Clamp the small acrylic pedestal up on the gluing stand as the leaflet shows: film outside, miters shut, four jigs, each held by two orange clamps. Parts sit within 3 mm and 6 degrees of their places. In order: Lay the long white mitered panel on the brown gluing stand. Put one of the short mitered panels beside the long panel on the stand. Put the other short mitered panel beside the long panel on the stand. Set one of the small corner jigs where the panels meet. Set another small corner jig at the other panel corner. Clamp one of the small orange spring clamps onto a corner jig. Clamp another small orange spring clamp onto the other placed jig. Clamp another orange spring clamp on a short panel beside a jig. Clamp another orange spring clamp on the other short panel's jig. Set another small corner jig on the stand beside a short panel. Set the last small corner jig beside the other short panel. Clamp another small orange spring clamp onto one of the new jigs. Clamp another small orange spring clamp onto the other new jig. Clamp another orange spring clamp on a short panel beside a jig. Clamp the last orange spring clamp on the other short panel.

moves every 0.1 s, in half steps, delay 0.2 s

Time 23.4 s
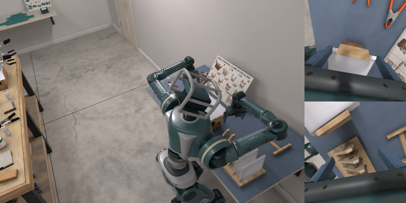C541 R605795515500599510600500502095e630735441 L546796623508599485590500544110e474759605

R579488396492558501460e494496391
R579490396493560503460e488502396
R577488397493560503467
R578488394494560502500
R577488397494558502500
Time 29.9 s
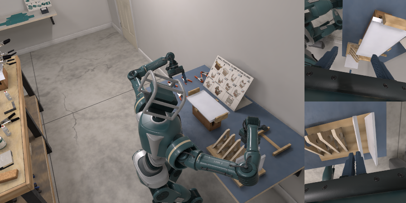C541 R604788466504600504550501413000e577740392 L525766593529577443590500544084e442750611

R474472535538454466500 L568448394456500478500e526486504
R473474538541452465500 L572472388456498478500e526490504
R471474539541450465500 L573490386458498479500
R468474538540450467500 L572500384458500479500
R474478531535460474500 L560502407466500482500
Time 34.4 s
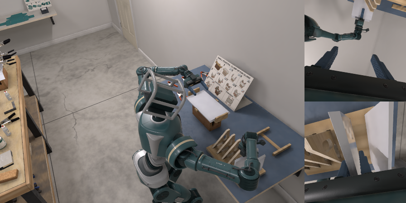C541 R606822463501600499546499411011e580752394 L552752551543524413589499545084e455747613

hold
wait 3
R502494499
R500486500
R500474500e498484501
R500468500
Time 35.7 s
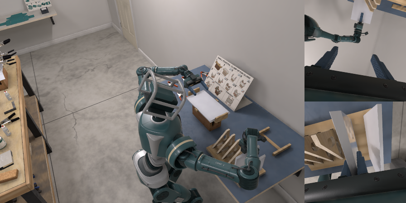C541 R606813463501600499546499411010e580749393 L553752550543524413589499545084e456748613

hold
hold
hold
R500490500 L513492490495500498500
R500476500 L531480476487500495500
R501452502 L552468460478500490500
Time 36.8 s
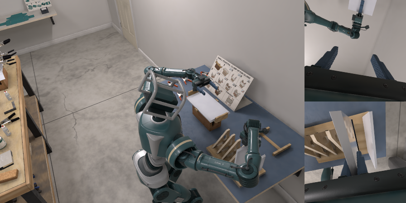C541 R605792464501600499546499411010e579742394 L567743539544502410590500544084e472749613

R487416525517478484500e486480488
R484442533526468475500e483498475 L500500500
R482460538535458470500e476514460
R479468542538452468500e474524455
R475472543540452465500e471530454
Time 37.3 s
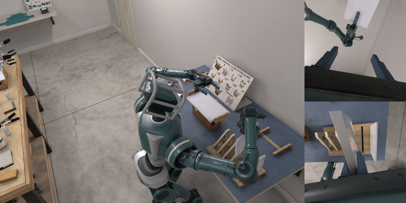C541 R602773471515597519565505424010e575739390 L568742539545501411589500545084e473749613

R475472543541452465500e468530455
R473472544542452466500
R471470543544452470500
R467470545546452480500
R464470544550452489500
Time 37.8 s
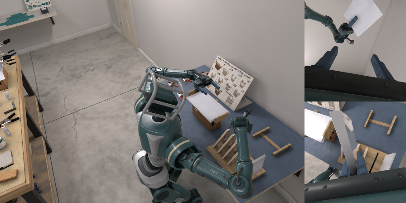C541 R593765484521572566594503467010e567747378 L568742539545501411589500545084e473749613

R464468542553452497500
R465466539555452500500
R464466537554452503500
R463468536554454503500
R464468533552454504500
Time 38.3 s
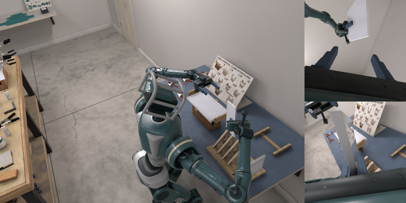C541 R583757495483533593599507515010e564754375 L568742539545501411589500545084e473749613

R469470529547458503500
R475476524538468503500
R482484514527480501500
R492492506513490501500
R496496502
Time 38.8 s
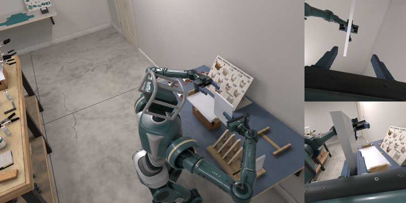C541 R576751501456502590590501544010e571759381 L568743539545501411589500545084e473749613

hold
hold
L498500481499502498466
L499502461
L499504437499502498500e526494495
L499504422497504499460e536494493
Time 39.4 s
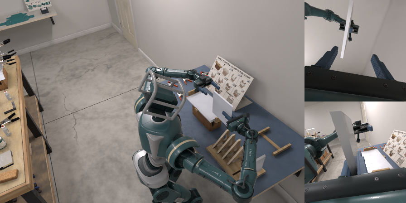C541 R576751501455501589589500545010e572760382 L568742537544500410590500544078e474750613

L504502420497504499460
L511502425499502498500
L517500434
L519498439
L518498451
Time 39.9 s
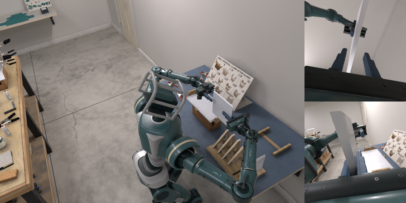C541 R576751501455501589589500545010e572760382 L569743518542499409591499542033e486749610

L514500466
L505500482
hold
hold
L500500500500500500475
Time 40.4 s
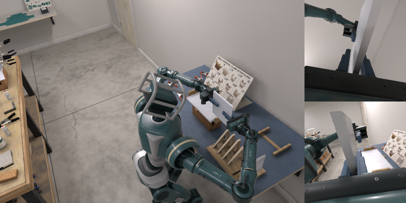C541 R576751501455501589589500545010e572760382 L573743508542499409591499542024e493748608

hold
L500500500
hold
R500498500503500501500
hold
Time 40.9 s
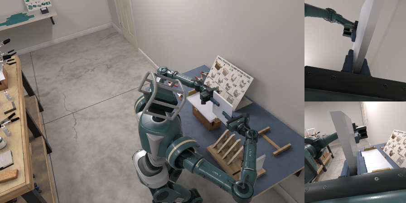C541 R576751501455501589589500545010e572760382 L573743508542499409591499542009e493748608

hold
hold
R500500500500500500531
hold
hold
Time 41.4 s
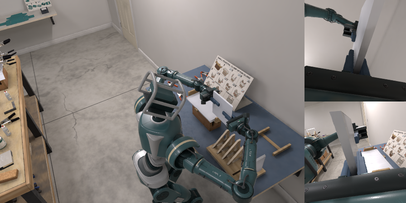C541 R576751501455501589589499545016e572760382 L573744508542499409591499542009e493748608

hold
hold
hold
hold
hold
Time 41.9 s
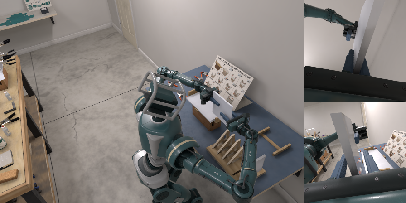C541 R576751501455500589589500545041e572760382 L573743508542499409591499542009e493748608

R506500484 L496498506
R515500465 L493498514
R528502444497502499500 L488500527502502499500
R537508429493506499500 L484502538506506499500
R543520429480518500500 L481506552516516502500e467466505
R543534442469530498500 L479508562528528503500
R539548455458538499500 L476512576540540507500
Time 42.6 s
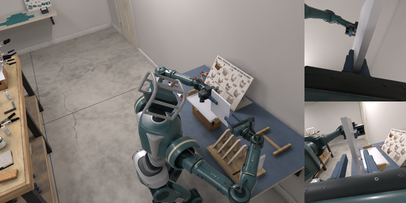C541 R583752488458504591591501542041e563759374 L570744515539503408592498539009e487745610

R539558464449546498500 L476516585549546507500
R540562465445550498500 L475518589553550507500
R539560464446550497500 L474522590554550505500e542452466
R539560459445550500500 L474528592554550498500
R538560457447550503500 L477534593553550492500
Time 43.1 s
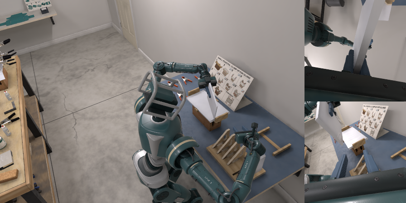C541 R594768477499548588600507497041e553758367 L562749538497547412600496495009e492732604

R536558458448550511500 L481542591553552486500
R534558457450550520500 L483546592551552482500
R530558454454550529500 L485546591549552477500e510482487
R527558456458552534500e547490534 L488546592547552473500e492484497
R524558455458552538500 L490546592545554468500e475490508
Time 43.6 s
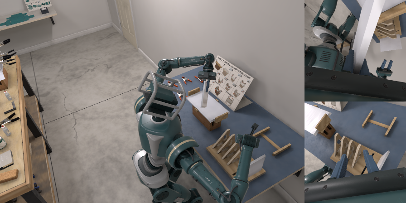C541 R604783465523583551587506451041e560757371 L558760563475583450587496450009e498727599

R522554456459550537500 L492544593541552463500
R518552457459548537500 L495540589536550463500
R516546462462544534500 L497534580532546464500
R511534471472534525500 L499524559525536472500
R506524480480522515500 L499516538516524482500
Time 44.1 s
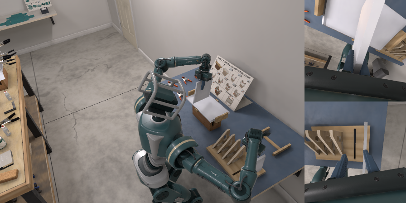C541 R610797454506599509554504416041e572755382 L556771586492599492555498416009e487728604

R504512489490512507500 L499506518509512490500
L501500506503504497500
L500498500
hold
R500500500500500500496 L498498501
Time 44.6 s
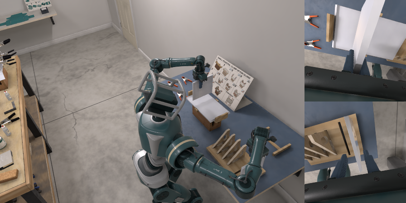C541 R611800451500600500544500410041e575756386 L556774591500600500545500410009e483730606

R500508500 L493500509
R500520500 L487502521
R502536499500498500500 L477508538
R502550499 L469510555e462510512
R502558499499498498500 L464512563
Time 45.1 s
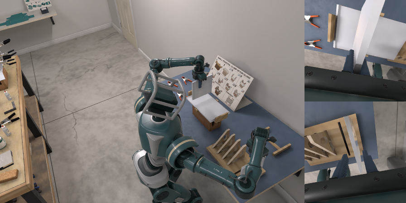C541 R611802452500600500545500410037e575757386 L554774594500600500545500410009e480731608

R502558499499498498488 L465512561500502500500
R502556499 L470518552
R502550499 L478520540
R500538500 L487518525
R500524500 L493516514
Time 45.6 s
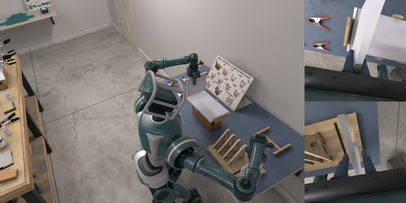C541 R612817452500600499546499411025e575761385 L545779609500600499544500410009e471736611

R500512500 L498512505
L498510501
L500506500
L499504498
L500504500
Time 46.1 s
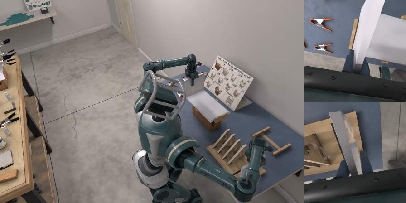C541 R612822452501600500546500411025e575761386 L544783612500600500544500410009e469737611

R500500500500500500476 L500504500498500501525
hold
hold
hold
hold
